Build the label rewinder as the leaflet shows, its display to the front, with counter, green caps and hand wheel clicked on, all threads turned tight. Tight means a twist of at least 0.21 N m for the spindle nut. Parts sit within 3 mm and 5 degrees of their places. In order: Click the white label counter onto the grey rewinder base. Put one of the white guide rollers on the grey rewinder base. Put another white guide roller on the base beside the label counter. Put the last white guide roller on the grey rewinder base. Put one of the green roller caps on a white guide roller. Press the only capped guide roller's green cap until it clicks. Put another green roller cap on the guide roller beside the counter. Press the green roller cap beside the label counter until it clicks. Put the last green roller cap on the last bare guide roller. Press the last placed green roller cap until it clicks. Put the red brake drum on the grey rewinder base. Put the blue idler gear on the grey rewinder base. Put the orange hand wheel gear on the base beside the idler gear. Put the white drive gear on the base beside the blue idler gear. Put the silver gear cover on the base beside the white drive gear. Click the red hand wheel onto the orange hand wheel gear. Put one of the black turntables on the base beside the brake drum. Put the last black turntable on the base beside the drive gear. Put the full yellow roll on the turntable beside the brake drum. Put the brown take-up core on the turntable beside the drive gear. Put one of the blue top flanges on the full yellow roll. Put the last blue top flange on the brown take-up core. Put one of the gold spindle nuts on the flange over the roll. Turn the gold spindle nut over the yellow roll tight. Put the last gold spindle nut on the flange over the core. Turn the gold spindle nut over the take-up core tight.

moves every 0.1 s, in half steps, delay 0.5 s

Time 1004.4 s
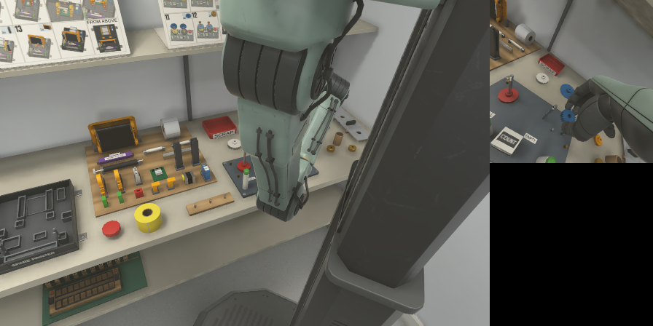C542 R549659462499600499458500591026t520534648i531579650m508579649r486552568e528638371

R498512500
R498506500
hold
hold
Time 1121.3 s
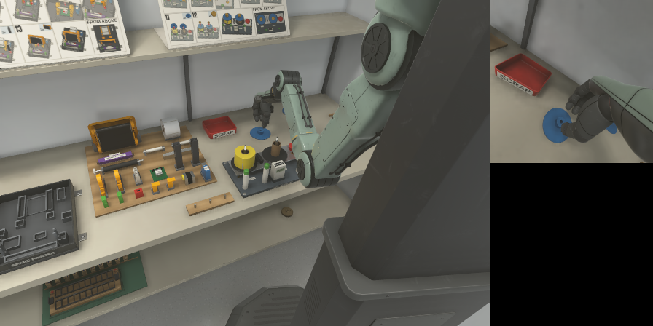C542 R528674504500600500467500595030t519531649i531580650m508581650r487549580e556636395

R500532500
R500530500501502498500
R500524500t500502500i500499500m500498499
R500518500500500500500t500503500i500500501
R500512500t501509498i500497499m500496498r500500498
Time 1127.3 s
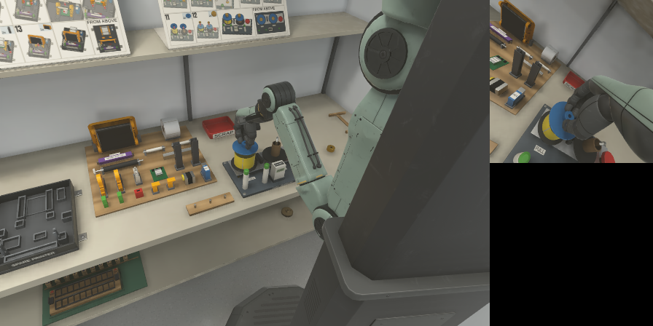C542 R510657447500600500458500591016t520539648i531575649m508573650r487552568e562644357

R500514500
hold
hold
hold
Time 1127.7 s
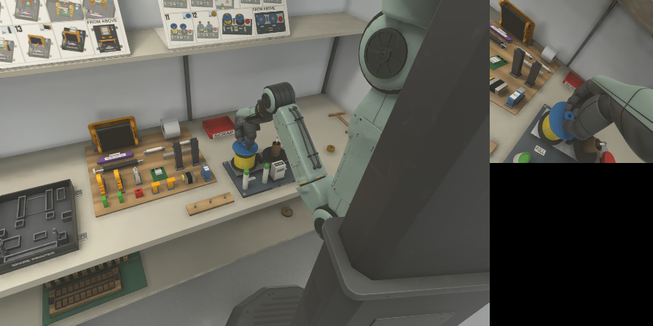C542 R510659447500600500458500591016t520539648i531575649m508573650r487552568e563644356

Rt499506499i499498500m500497499
Rt501500500i500499500m500499500
Rt500499500i500501500m500501500
hold
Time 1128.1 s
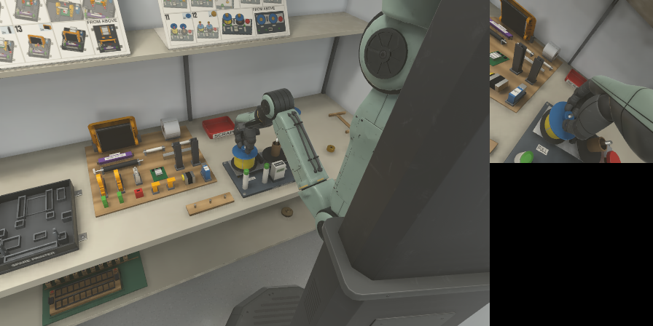C542 R510662447500600500458500591016t520539648i531575649m508573650r487552568e564644355

Rt500500499i500502500m500501500
Rt500499500m500501500
Rt500495500i500505500m500506500r500500501
Rt500494500i500506500m500509499r500498505
Ri500504500m500507500r500499506
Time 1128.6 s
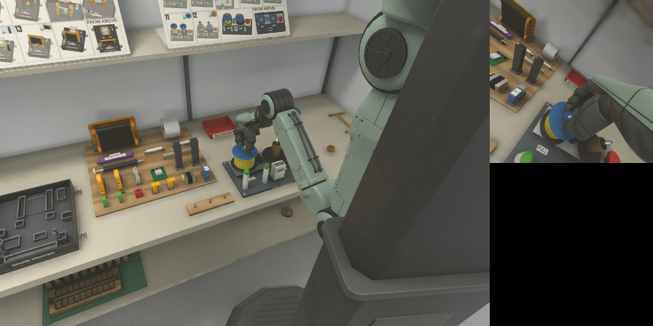C542 R510662447500600500458500591019t520536649i531576650m508574650r487552568e564644355

Rm500503500r500499506
Rr500499506
Rm500499500r500498505
Rr500498504
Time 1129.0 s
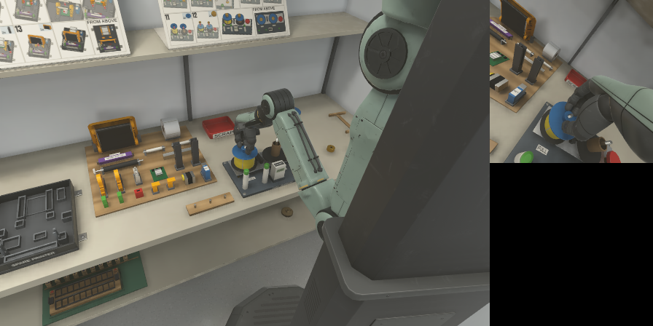C542 R510662447500600500458500591026t520534649i531579650m508578650r487552568e564644355

hold
hold
R503478502
R508456510i500499500m500499500
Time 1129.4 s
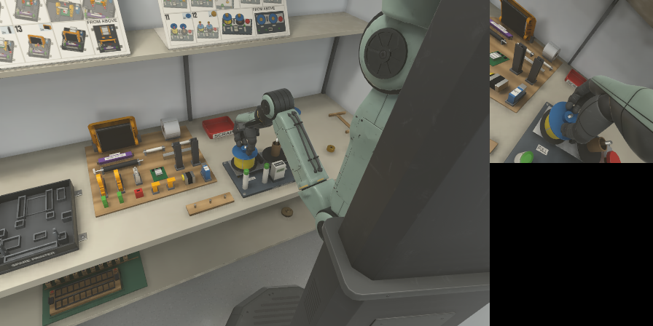C542 R510662447500600500458500591033t520530648i531582650m508583650r487550577e564644355

R525456531t500501500
R542472555t500507499i499497499m500497499r500500498
R557492573500502500500t500501500i500499500m500499500r500500501
R565510583500506500500t500505500i500498500m500497500r500500499
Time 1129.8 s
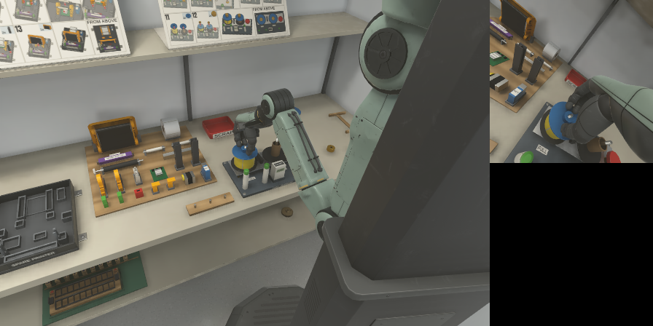C542 R510660448500600500458500591033t520530648i531582650m508582650r487548579e563644356

R566522584501508498500t500498501i500501501m500501501r500500501
R565528585501510498500
R564530584501510498500
R562530586503508499500
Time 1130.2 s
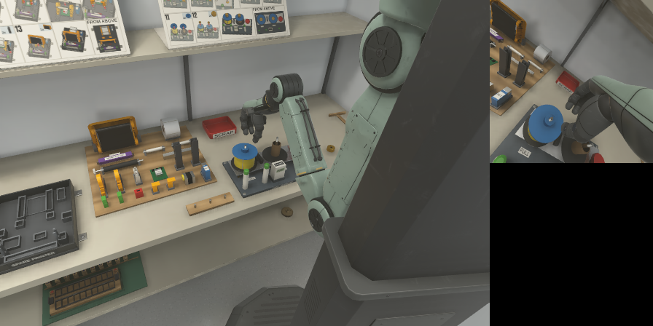C542 R519654458500600500459500591027t520534648i531580649m508580649r487548579e560643365

R560530589503508499500
R559528591501510498500
R555528590501510498500
R551528593503510499500
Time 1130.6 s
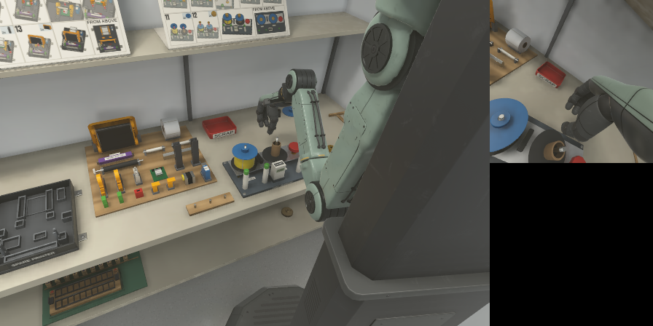C542 R533659477500600499465501594029t520533649i531581650m508580650r487548580e559642376

R547526597503510499500
R545524598503510499500
R541520600503508499500
R540514602504508498500
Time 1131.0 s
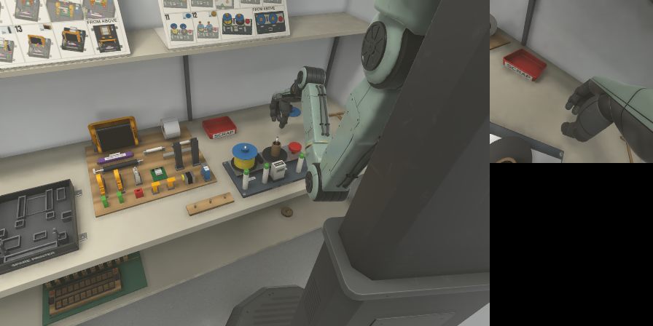C542 R546666497500600499471501596030t520532649i531581650m508581650r487548580e562639389

R534506600504510498500
R529498597503510499500
R525490592503508499500
R520486584503506499500
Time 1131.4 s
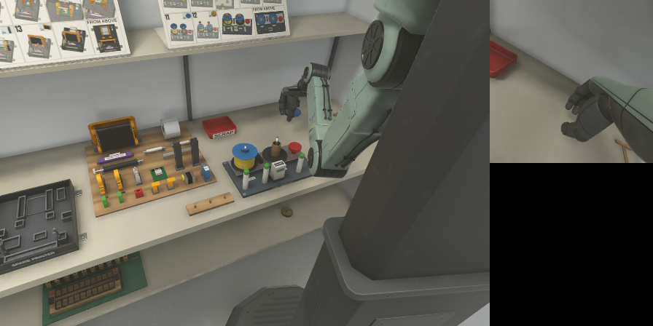C542 R557671518499600499477501597030t520532649i531581650m508581650r487548580e565631406

R514496565503506499500
R507506543
R501514523
R497514508
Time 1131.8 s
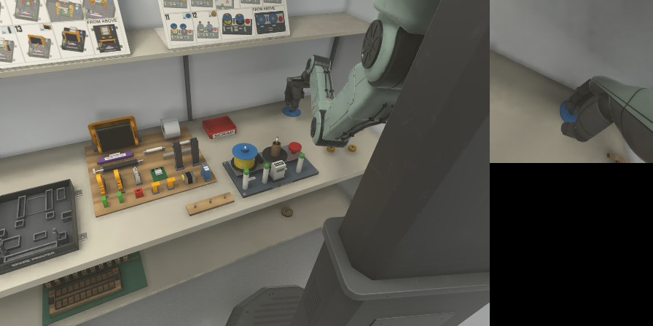C542 R564671539499600499484501599030t520532649i531581650m508581650r487548580e568618425

R497510501
R498504499501500498500
hold
hold
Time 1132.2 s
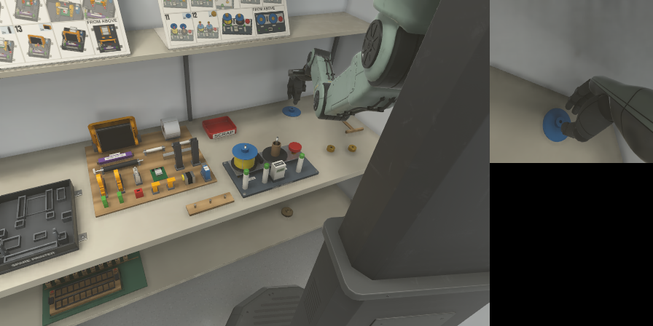C542 R567672550499600500486500599030t520532649i531581650m508581650r487548580e569608435

hold
R500510500
R501520498500502500500
R501528498
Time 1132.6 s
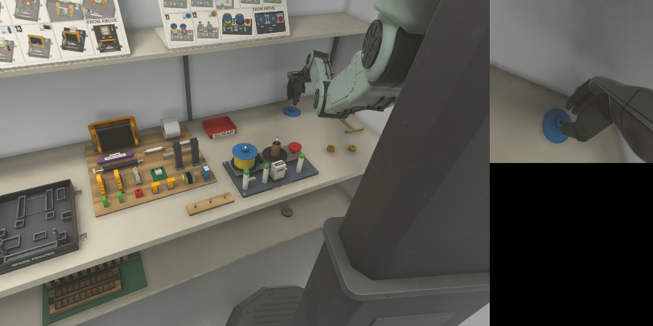C542 R567673550500600500486500599030t520532649i531581650m508581650r487548580e569608435

R501534498
R500530500
R500526500t500502500i500498500m500498500
R498520499t500505499i500497499m500497499
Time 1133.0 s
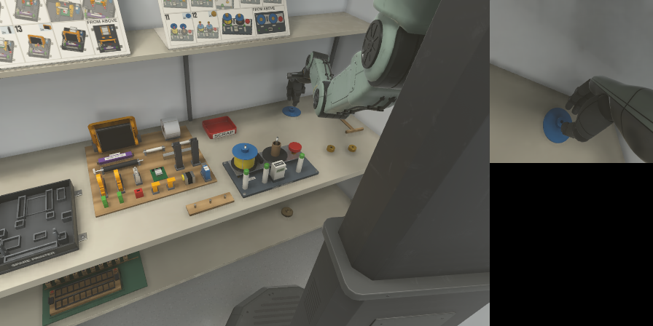C542 R567675550500600500487500599030t520532649i531581650m508581650r487548580e569608435

R500512500t500501500i500498500m500498500
R500504500
hold
hold
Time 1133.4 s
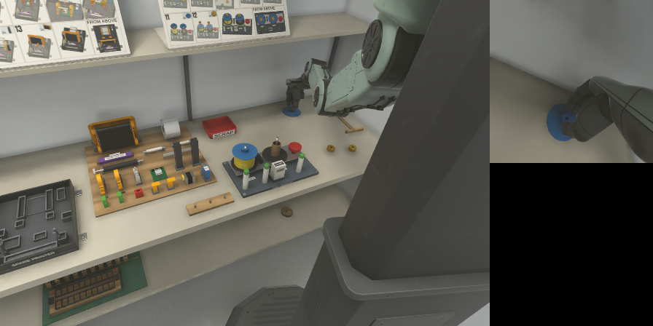C542 R567682550500600500487500599029t520533649i531580650m508580650r487548580e569606436

R500500500t500501500i500498500m500498500
Rt500504500i500494500m500495500
Rt500505500m500495500
Rt500505500i500494500m500494500
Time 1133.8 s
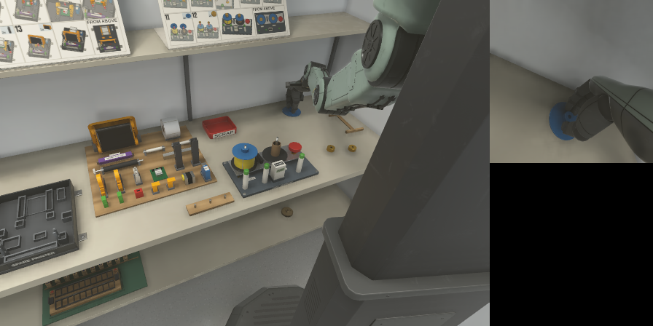C542 R567684550500600500487500599026t520534649i531579650m508578650r487548580e569606437

Rt500503499i500498499m500498499
Rt501511497i499495498m499495497r500500498
Rt501518494i499493497m499493496r500500496
Rt502520494i499491497m499491496
Rt501516495i499492498m500492497r500500496
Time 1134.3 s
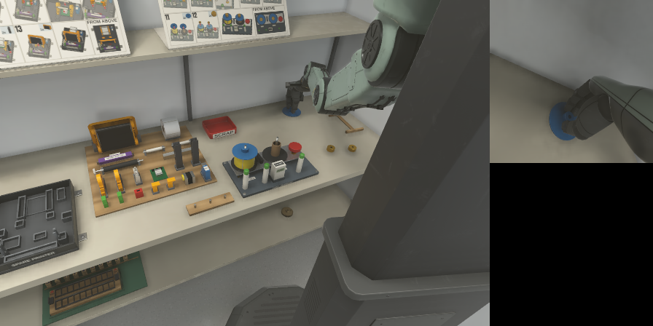C542 R567684550500600500487500599019t520536649i531574651m509574651r487548580e569606437

Rt501513496i499494498m500493497r500500497
Rr500500497
Rr500501497
Rr500501497
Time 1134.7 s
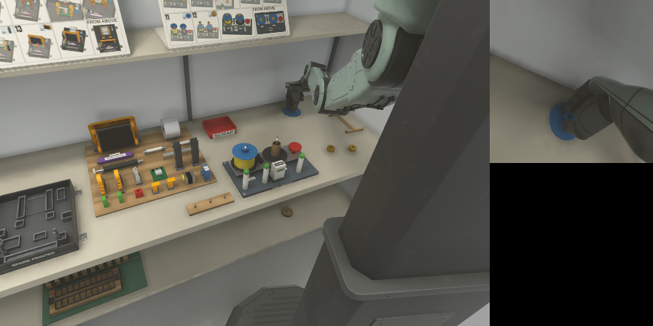C542 R567684550500600500487500599017t520538648i531573650m508574650r487548577e569606437

R499498497
R497482491r500501497
R493468478500498500500
R489466463t501514496r500501498
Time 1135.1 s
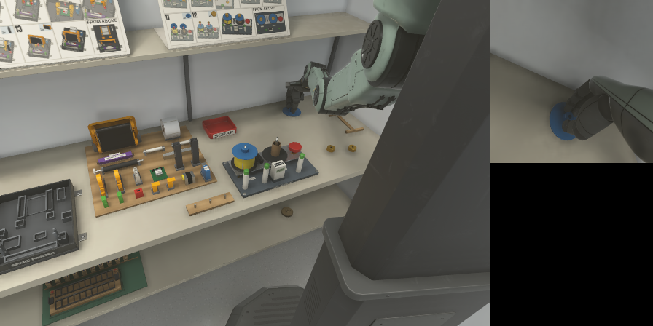C542 R567684550500600500487500599017t520538648i531572650m508574650r487549572e569606437

R484474453499496502500t502516496i498493498m499492497r500502499
R480476448t502518495i498492498m499491497
R480474440498496499500t502519494i498491497m499490496
R477472431498494499500
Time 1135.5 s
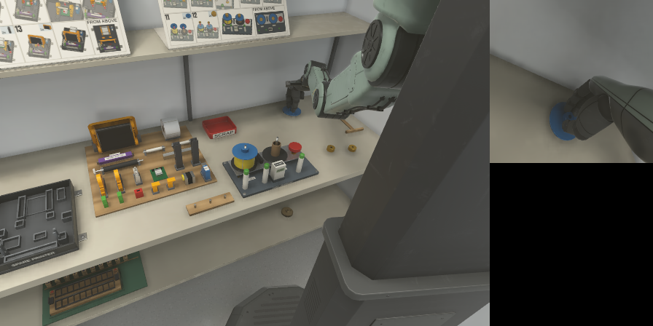C542 R566680547500600501487500599017t520538648i531572650m508574650r487550569e568611433

R474470424499494502500
R472466416499494502500
R471464410497494501500
R471464408497494501500
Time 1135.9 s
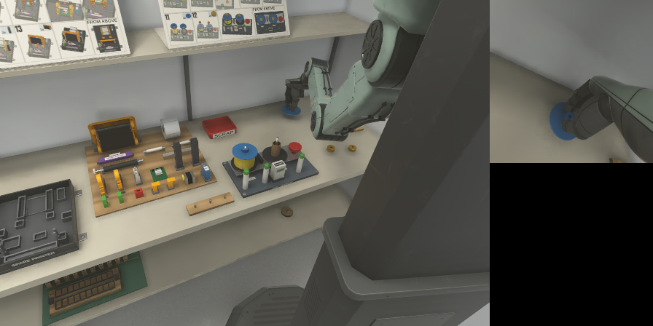C542 R562674536500600501484499599016t520538648i530573650m508574650r487552568e566622421

R469464407497494501500
R469464404497494501500
R469464404497492501500
R469466404497492501500
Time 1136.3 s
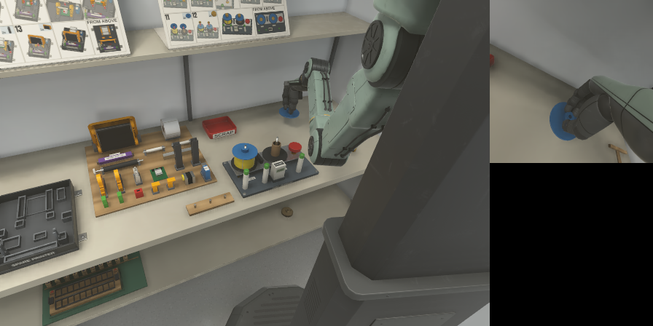C542 R556667518500600501480499598016t520538648i530572650m508574650r487552568e564632406

R470468402497492501500
R468472401497494501500
R467474403497494501500
R472480409497494501500
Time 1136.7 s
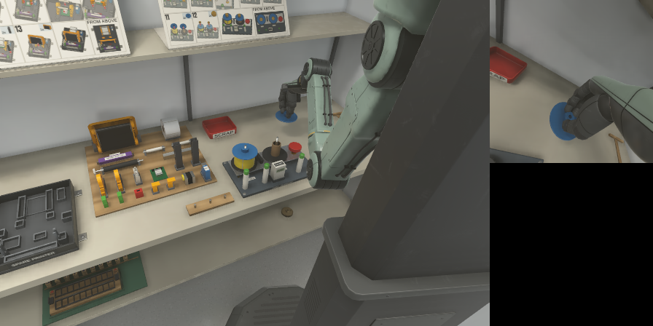C542 R550658497500600501476499597016t520538648i530572650m508574650r487552568e562638390

R476488418497494501500
R479500438
R486510459497496501500
R492514480t501518494
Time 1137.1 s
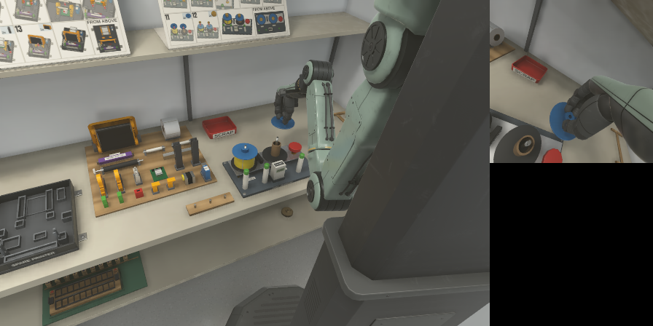C542 R543652475500600501471499596016t520538648i530572650m508574650r487552568e561642376

R497512493497498501500t500512496i499494498m500493497
R500508500
hold
hold
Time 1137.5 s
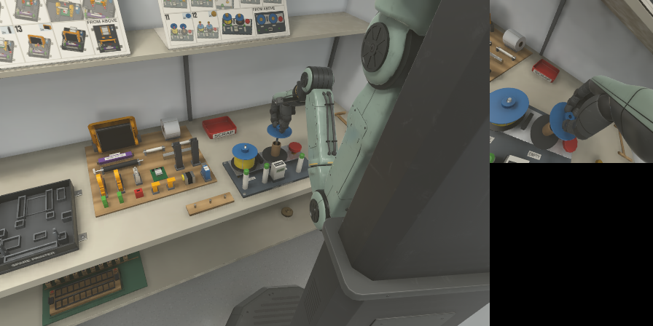C542 R539651461500600501468499595016t520538648i530572650m508574650r487552568e561644364

hold
hold
R498506499
R497512498
